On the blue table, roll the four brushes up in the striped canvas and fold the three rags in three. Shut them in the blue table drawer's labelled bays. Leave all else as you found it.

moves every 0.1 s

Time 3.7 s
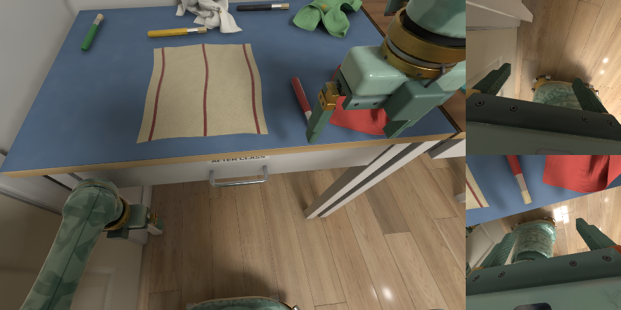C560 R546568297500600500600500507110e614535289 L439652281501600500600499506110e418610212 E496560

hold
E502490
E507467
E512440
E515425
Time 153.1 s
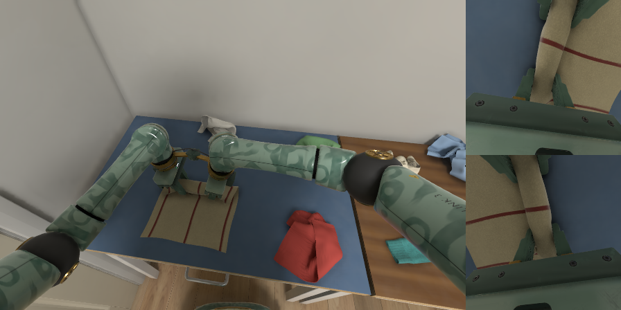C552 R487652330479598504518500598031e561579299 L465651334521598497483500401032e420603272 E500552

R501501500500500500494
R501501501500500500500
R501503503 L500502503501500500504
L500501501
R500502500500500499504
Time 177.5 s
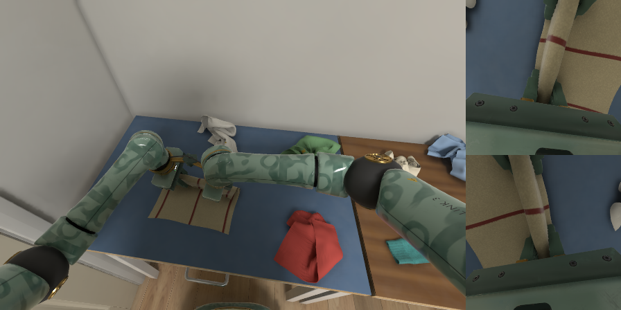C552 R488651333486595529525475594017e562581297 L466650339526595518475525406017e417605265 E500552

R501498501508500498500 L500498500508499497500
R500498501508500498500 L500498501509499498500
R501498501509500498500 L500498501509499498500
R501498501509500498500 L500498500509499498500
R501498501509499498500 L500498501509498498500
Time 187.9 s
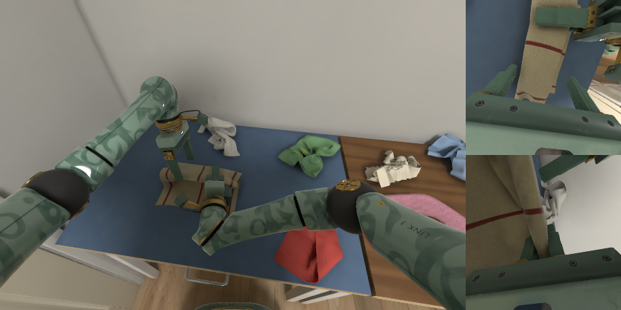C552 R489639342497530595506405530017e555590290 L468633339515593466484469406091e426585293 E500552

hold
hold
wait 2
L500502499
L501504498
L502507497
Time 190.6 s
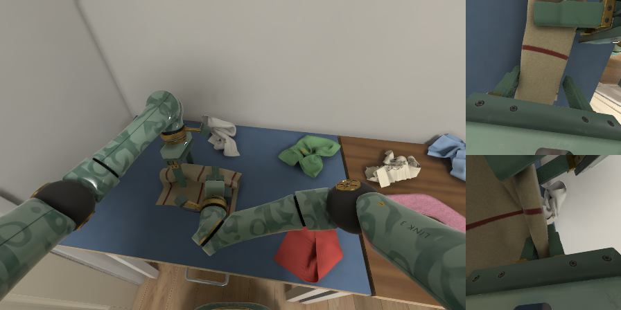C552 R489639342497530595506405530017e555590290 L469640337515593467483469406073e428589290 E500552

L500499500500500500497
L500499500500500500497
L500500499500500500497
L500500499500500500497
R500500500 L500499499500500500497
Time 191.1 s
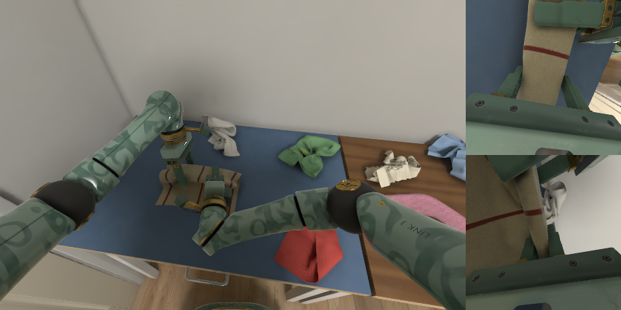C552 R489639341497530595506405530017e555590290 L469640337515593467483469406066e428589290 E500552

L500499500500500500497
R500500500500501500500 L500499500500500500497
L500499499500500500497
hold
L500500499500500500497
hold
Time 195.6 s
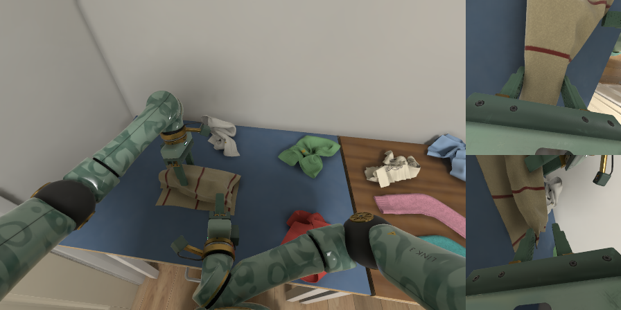C552 R494634314497530595506405530032e563601279 L469640337515593467483469406061e428589290 E500552

hold
hold
hold
hold
hold
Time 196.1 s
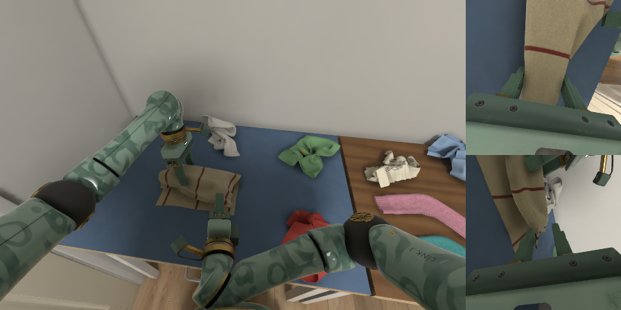C552 R494634314497530595506405530032e563601279 L469640337515593467483469406061e428589290 E500552

hold
R501501497
R502503495
R504506493
R504507492
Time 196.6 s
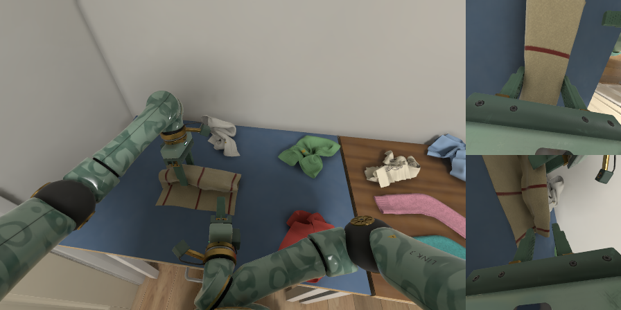C552 R495636312497530595506405530032e564602278 L469640337515593467483469406061e428589290 E500552

R504506493
R503504495
hold
R500501498
R500500499
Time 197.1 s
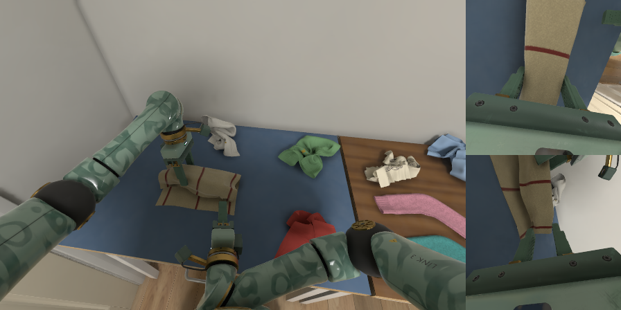C552 R496637310497530595506405530032e564603276 L469640337515593467483469406061e428589290 E500552

hold
hold
hold
hold
hold
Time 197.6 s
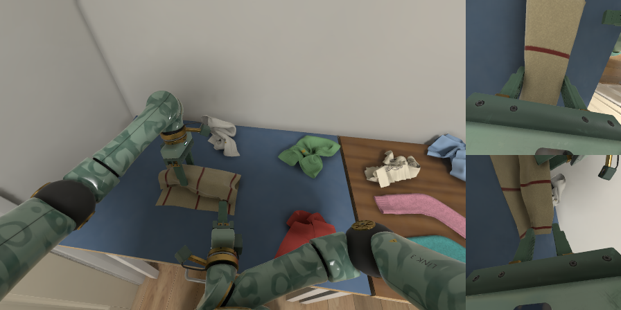C552 R496637310497530595506405530032e564603276 L469640337515593467483469406061e428589290 E500552

hold
hold
hold
hold
hold
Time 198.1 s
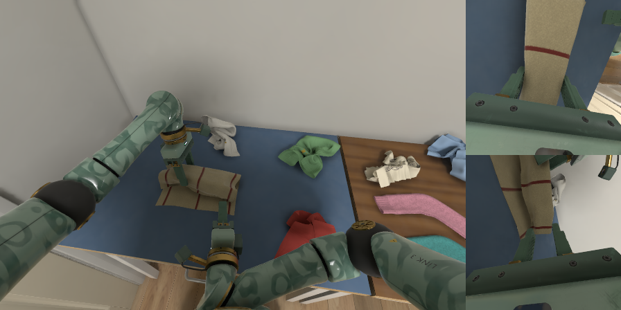C552 R496637310497530595506405530032e564603276 L469640337515593467483469406061e428589290 E500552

hold
hold
hold
hold
hold
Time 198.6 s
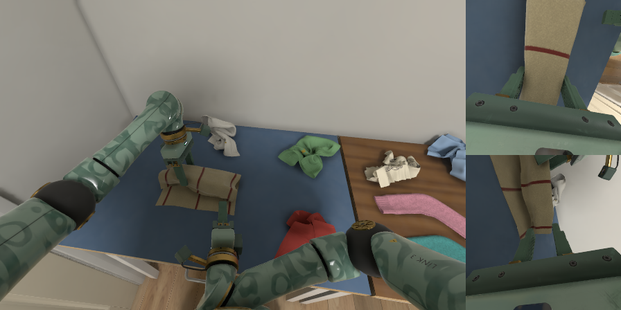C552 R496637310497530595506405530032e564603276 L469640337515593467483469406061e428589290 E500552

hold
R502500500499500500528 L500500500502500499500
R504500500498500500500 L500500501505500499500
R507499501497500500500 L500499501508500499500
R509499501495499501500 L500500501510500498500
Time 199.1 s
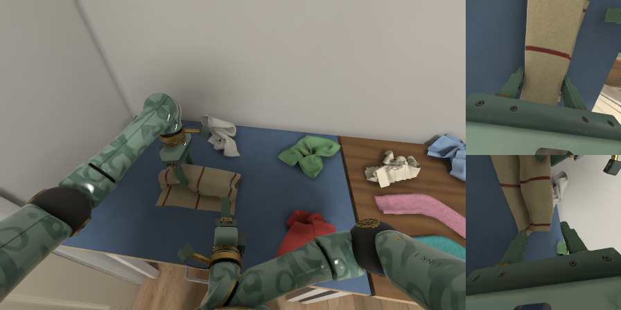C552 R498637311497534594506406534060e566603277 L469640337516595475483478404061e426591288 E500552

R510499501495499501500e512494508 L500500501512500498500
R509499501495500501500 L500500502512500498500
R509499501495500501500 L501499502511500498500
R509499501495499501500 L501499502511500498500
R510499501495499500500 L501499501511500498500
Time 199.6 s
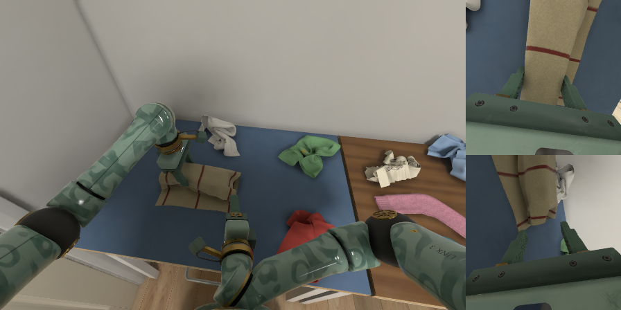C552 R503637311495542590508410543060e573600280 L470640339520598496483500402061e421597281 E500552

R509499501495500500500 L500499501511500498500
R510499501495500501500 L500500502512500498500
R510499502495500501500 L500500502512500498497e496511482
R510498504494500501500 L501500501511500498500
R507499503494500501500 L500501500509500498497
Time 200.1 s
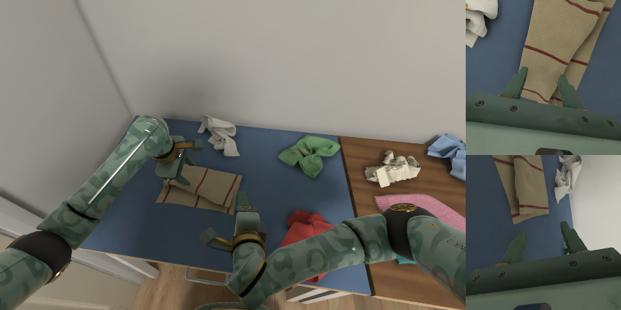C552 R508636313494551586509415552060e580596282 L470640340524596516483521404054e417602272 E500552

R503499501 L500501500505500499497
L500500500501500500497
L500500500500500500497
L500500500500500500497
L500499500500500500497
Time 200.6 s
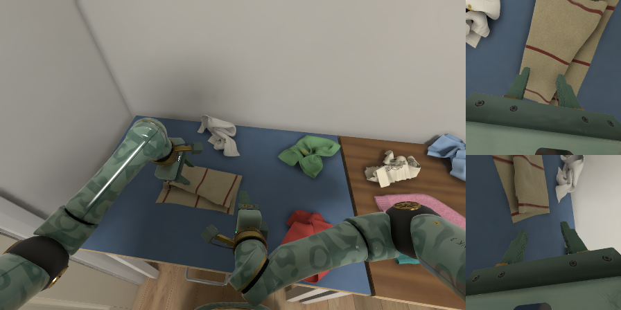C552 R508636313494553585509416553060e581596282 L470640340525595519483523404046e416603270 E500552

L500499500500500500497
L500500499500500500497
L500500499500500500497
L500499500500500500497
L500499500500500500497
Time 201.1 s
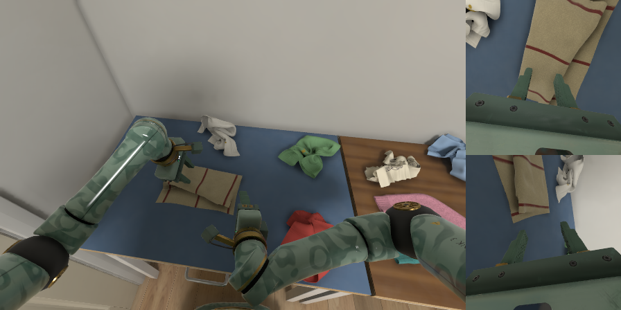C552 R508636313494553585509416553060e581596282 L470640340525595519483523404039e416603270 E500552

L500500500500500500497
L500500499500500500497
L500500499500500500497
L500499499500500500497
L500499500500500500497
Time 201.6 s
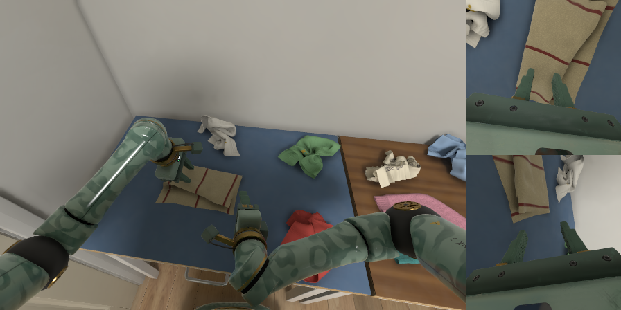C552 R508636313494553585509416553060e581596282 L470640340525595519483523404031e416603270 E500552

L500500500500500500497
L500500500500500500497
L501500500500500500497
L501499500500500500497
L500499499500500500497
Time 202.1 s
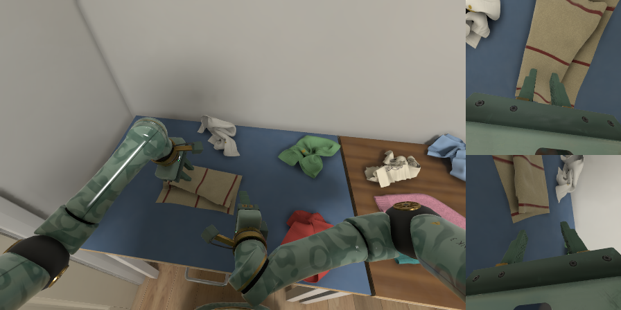C552 R508636313494553585509416553060e581596282 L470640340525595519483523404024e417603270 E500552

L499499499500500500497
L500500500500500500497
L500500500500500500497
L500500500500500500497
L500499499500500500497
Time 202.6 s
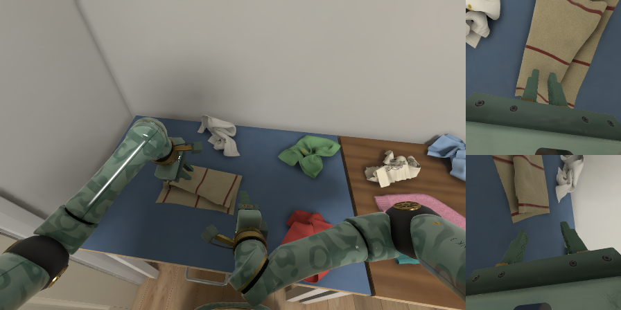C552 R508636313494553585509416553060e581596282 L470640340525595519483523404016e416603270 E500552

L500499499500500500497
L500500500500500500497
L500500500500500500497
L500499500500500500497
L500499499500500500497
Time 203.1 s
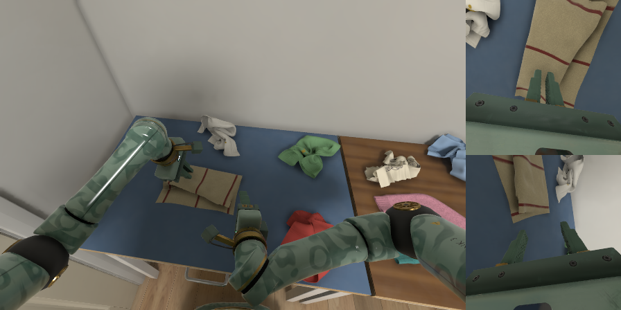C552 R508636313494553585509416553060e581596282 L470640340525595519483523404007e416603270 E500552

hold
L500500500500500500497
R499500500499500500496 L500500499501500500519
R496501502497500501500 L500500496504500500500
R492502504495500501496 L499499492507500499500
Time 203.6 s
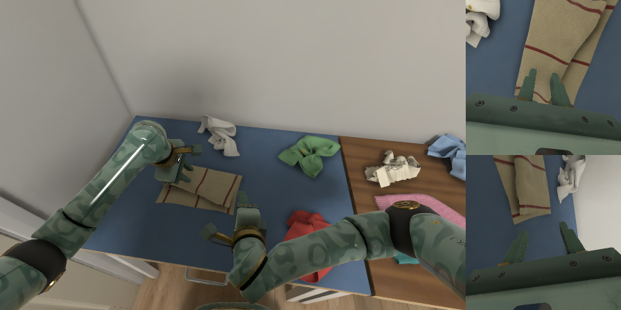C552 R507636313494554584510417555056e580595282 L470640339525595521483525405026e416603269 E500552

R488504506492500501500 L499498488511500498500
R484506508490500502496 L499499485513500498500
R483506508490500502500 L499499485514500498500
R484507508490500502496 L499501485513500498500
R486510507490500502500e489492510 L500505486511500498500
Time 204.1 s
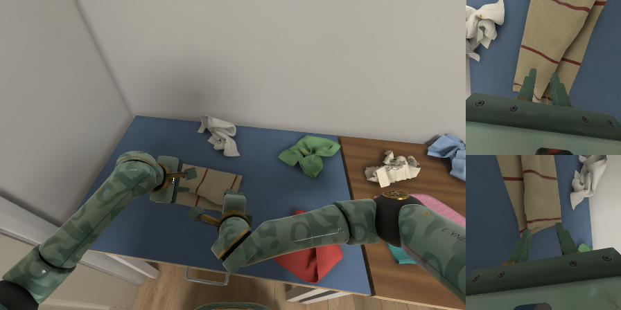C552 R499640318492569572513429569044e575594286 L469640331529586543485549414026e409607254 E500552

R487513506490500502496 L501510487508500499500
R488515506490499502500 L501514488506500499500
R489515505490499502496 L501515489505500499500
R491512504492500501500 L500512491504500499500
R495508502495500501496 L500508494
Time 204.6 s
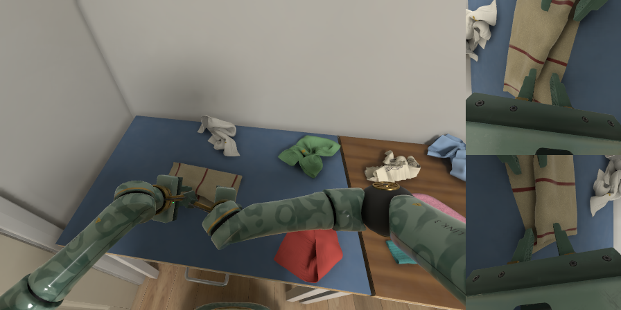C552 R493648321490579560514441580031e570591290 L470647326530580552486557419026e406609242 E500552

R498504501 L500504497501500500500
R500501500499500500496
hold
hold
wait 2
L500500500
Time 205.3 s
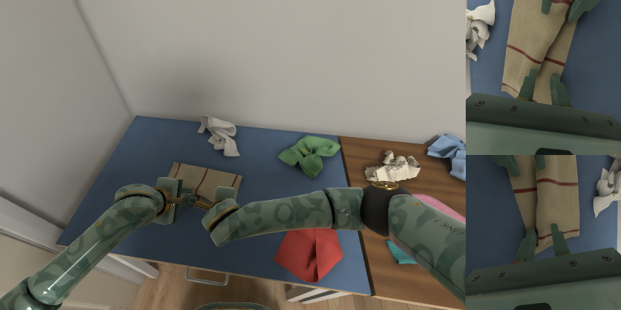C552 R493649321489580559514443581028e569591290 L469648325530580552486558419026e406609241 E500552

L500502500
hold
L500502499
L500502499
L500503500
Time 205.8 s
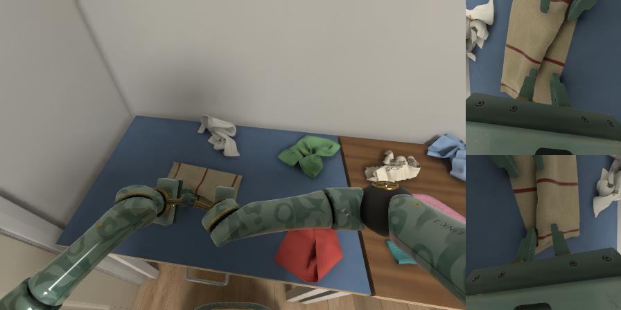C552 R493649321489580559514443581028e569591290 L469649325530580552486558420026e406609241 E500552

L500500500
hold
hold
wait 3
R500500500
R500501500
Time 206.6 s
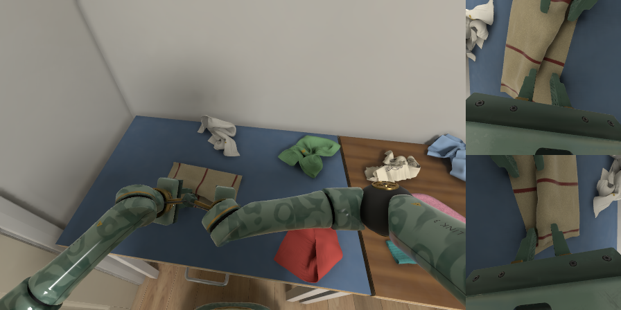C552 R493649321489580559514443581028e569591290 L469648325530580552486558419026e406609241 E500552

R500502500
R500502499
R500502499
R500503500
R500500500
hold
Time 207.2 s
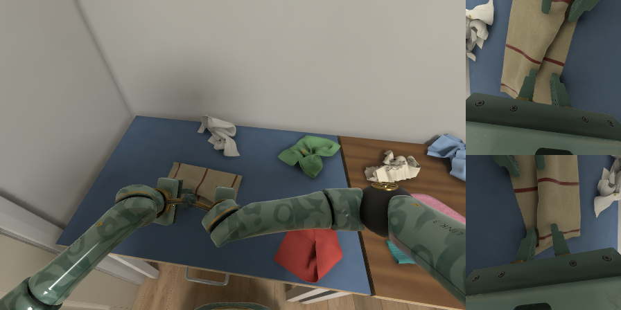C552 R493649321489580559514443581027e569591290 L469648325530580552486558419026e406609241 E500552

R500500500
hold
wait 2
R500500498 L500500498
R500500497 L499500497
R499500494 L499500494
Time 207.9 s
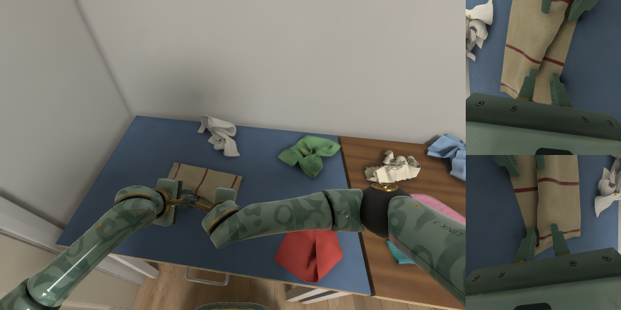C552 R493649320489580559514443581027e569591289 L469648325530580552486558419026e406609241 E500552

R498500492 L499500492
R498500491 L499500491
R499500491 L499500491
R499501491 L499500491
R499501491 L499500491
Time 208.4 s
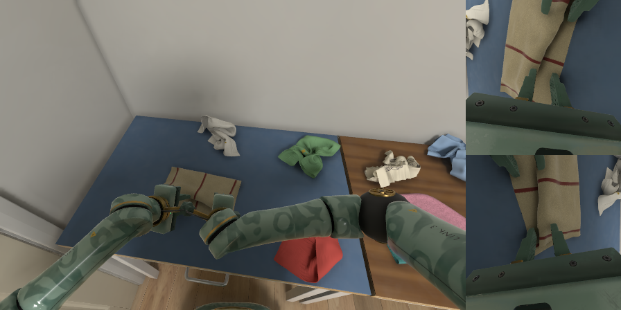C552 R492649316489580559514442581027e569593288 L469648320530580552486558419026e404608237 E500552

R498500490 L498500491
R498500491 L498500491
R498500491 L499500491
R499500491 L499500491
R499501493 L499500493
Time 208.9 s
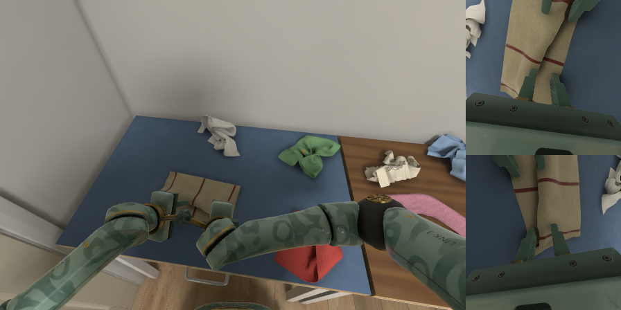C552 R491649311489580559514443581027e568595285 L468648315530580552486558419026e402607233 E500552

R499501495 L499500495
hold
hold
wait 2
L500500499
R500501498499500500500 L500501498499500500500
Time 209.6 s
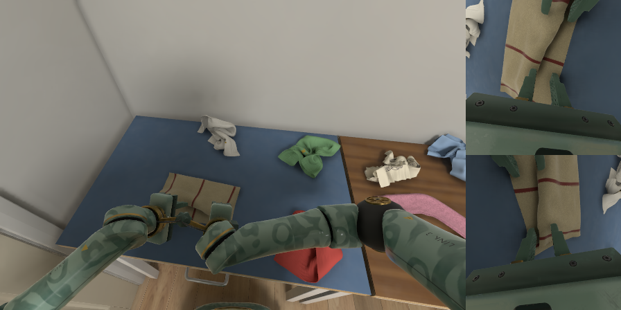C552 R491649310489580559514443581027e568596285 L468648314530580552486557419026e402607232 E500552

R500502496498500500500 L500502497498500501500
R499502494496500501500 L499502495496500501500
R498503493495500501500 L499503493495500501500
R498504493495500501500 L499504492495500501500
R499504492495500501500 L499504491495500501500
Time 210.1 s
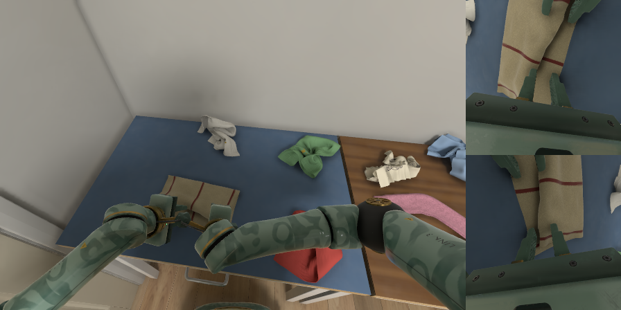C552 R490650307488583554515448584027e568596285 L467649312529584547485552416025e402607233 E500552

R499505491494500501500 L499505491494500501500
R499505492494500500500 L499505491494500501500
R499505492494500500500 L499505491494500501500
R499505491494500501500 L499505491494500501500
R499505490494500501500 L498505490494500501500
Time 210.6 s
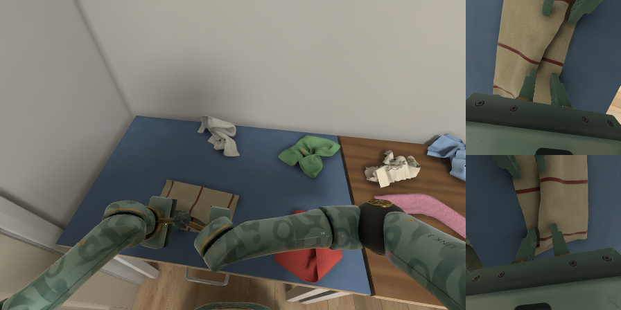C552 R489650303487588546516457589026e568597284 L467649308527588539485544411025e401607234 E500552

R499505491494500501490 L498506490494500501500
R499505491494500500490 L498505490494500501500
R499505491495500500505 L499505490494501501500
R498503491495500501509 L499505491494501501500
R499505490494500501500 L498505491495500501500
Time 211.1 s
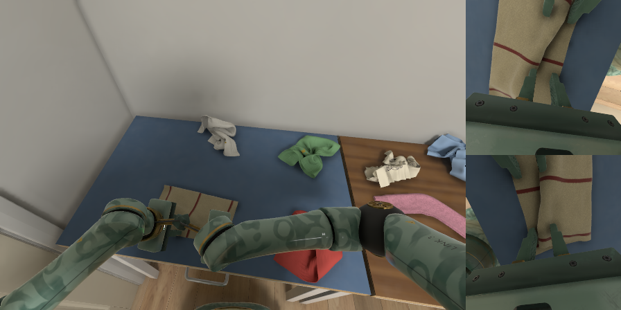C552 R489651299485592538517465592025e568597283 L466650303526592530484535408025e401607235 E500552

R499504493495500501500 L499504492496500501500
R499504494497500500500 L499504493496500500500
R500504496498500500500
hold
hold
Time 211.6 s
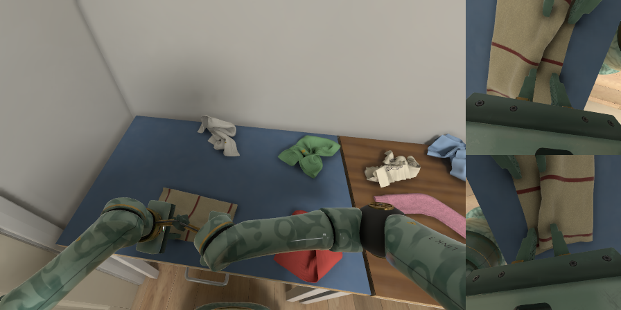C552 R488651297484593534517468593026e568598283 L465650301526593527484532407025e400606235 E500552

R501503500498500499500 L499502499499500501500
R501502500497500499500 L498499500497500501500
R501501500496499500500 L497496501496500501500
R501499500495499500500 L497492503496500501500
R501498501494500500500 L497489503496500501500
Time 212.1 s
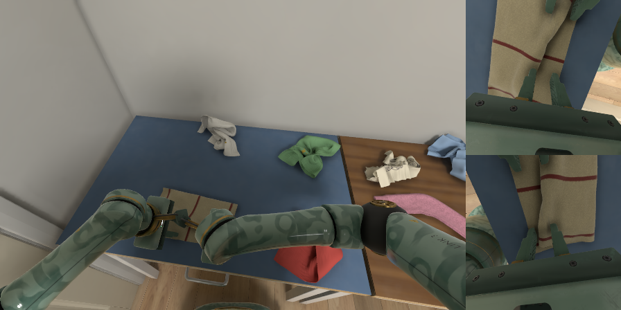C552 R489650297484595528516474595026e569597284 L464648302524595521483526405026e400606238 E500552

R500497501494500501500 L497489502495500501500
R500497501496500501500 L497492502496500501500
R501497501497500500500 L498495501497500501500
L499497500
hold
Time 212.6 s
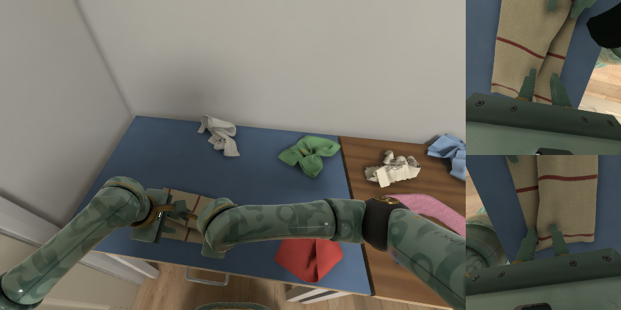C552 R489649297484596523516480597026e570596285 L463645302523596516483520404026e400605243 E500552

L500500500
hold
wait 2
Le507505495
Le517512488
Le525515483
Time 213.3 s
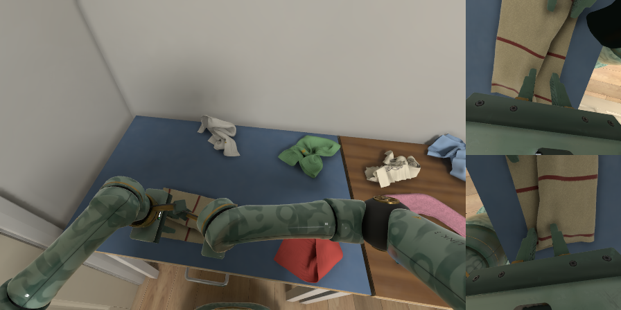C552 R489649297484596523516480597026e570596285 L463645303523596516483520404026e403607240 E500552

Le529516483
L500500499500500500500e525512486
Le514506493
L500500500
hold
hold
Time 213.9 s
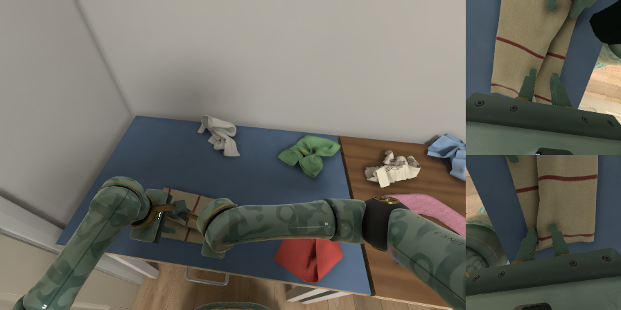C552 R489649297484596523516480597026e570596285 L463645303523596516483520404026e413612235 E500552

R500499499498500500506 L497499502499500500510
R500499499497500501500 L494499505497500500500
R499499500495500501500 L491498508495500501500
R499498500494500501500 L489498510494500501500
R500497500494500502500 L487498511493500501500
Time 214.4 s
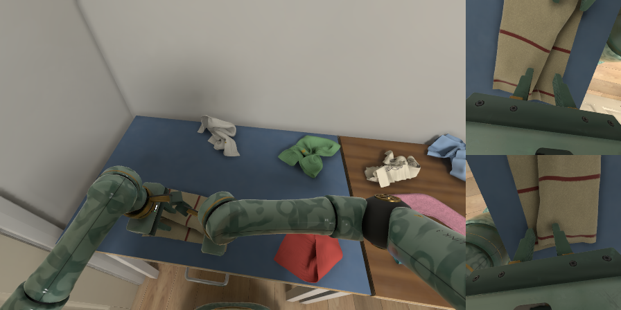C552 R489649297482597516516487598032e570595286 L459644306522597510483514402036e411611240 E500552

R500498499493501502500 L487497510493500501500
R500498499493500501500 L487497510493500501500
R500498500494500501500 L488498510494500501500e497495517
R500499500495500501500 L489501509495500500500
R500501499496500501500 L492505506496500500500
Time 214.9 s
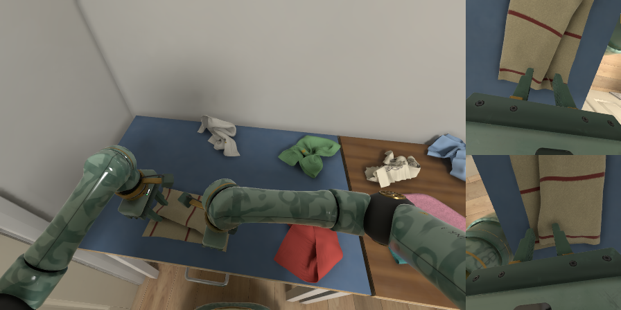C552 R489648297480598505517498599032e571594287 L453644311521598498482502402036e409608250 E500552

L495508503
R500502500 L498508501
L499505500
hold
hold
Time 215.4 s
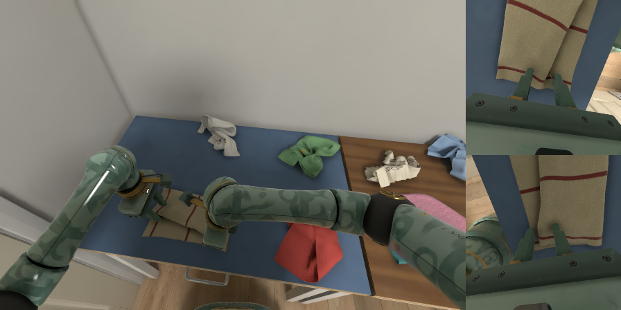C552 R489649297479598504517500599032e571594286 L451647312521598496482500402036e409608250 E500552

hold
R501500499
R501501499 L500501500
R500502500 L499502500
R500503500 L499503500
R501503499 L499504500
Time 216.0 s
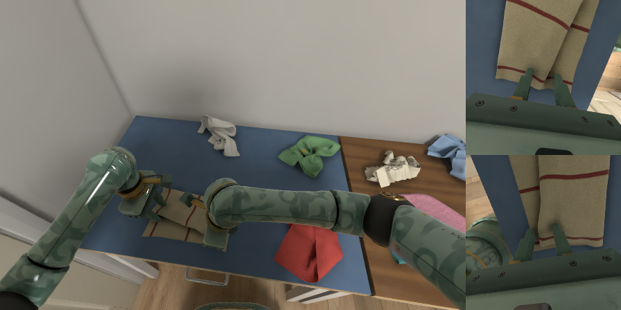C552 R489650297479598504517500599032e571594286 L451648312521598496483500402036e409609250 E500552

R501503499 L499504499
R501503500 L499504499
R501503500 L498504500
R501503500 L499504500
R500502500 L499503500
